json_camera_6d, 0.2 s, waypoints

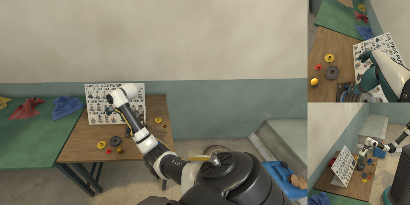R -216 78 736, 0 75 66, -89 -30 34, 84, tips 15 -3 124, 24 96 125, 7 97 125, -10 40 66, -21 40 59. Base. Head -42 41. Camera 756, 0 -76 -65
{"arm": {"position": [-0.216, 0.078, 0.736], "rotation": [-0.455, 0.585, -0.672, -0.891, -0.301, 0.341], "gripper": 0.084, "thumb": [0.015, -0.003, 0.124], "index": [0.024, 0.096, 0.125], "middle": [0.007, 0.097, 0.125], "ring": [-0.010, 0.040, 0.066], "little": [-0.021, 0.040, 0.059]}, "base": [0.000, 0.000, 0.000], "head": [-0.728, 0.709]}

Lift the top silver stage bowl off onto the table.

{"arm": {"position": [-0.177, 0.040, 0.732], "rotation": [-0.494, 0.567, -0.659, -0.870, -0.325, 0.372], "gripper": 0.084, "thumb": [0.015, -0.003, 0.124], "index": [0.024, 0.096, 0.125], "middle": [0.007, 0.097, 0.125], "ring": [-0.010, 0.040, 0.066], "little": [-0.021, 0.040, 0.059]}, "base": [0.000, 0.000, 0.000], "head": [-0.727, 0.709]}
